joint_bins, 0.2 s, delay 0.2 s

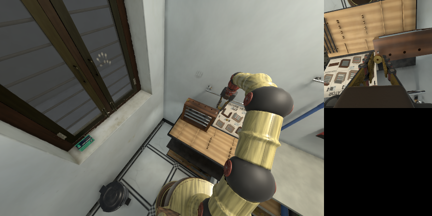R joints 11 32 17 69 0 62 -163, 726 -134 370, 0 0 -100, 47 88 0, 22. Torso joints 401. Base. Camera 57 207 1058, 62 14 -77, 22 -97 0

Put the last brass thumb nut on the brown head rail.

128 130 130 129 128 123 128 34 128 128 128 128
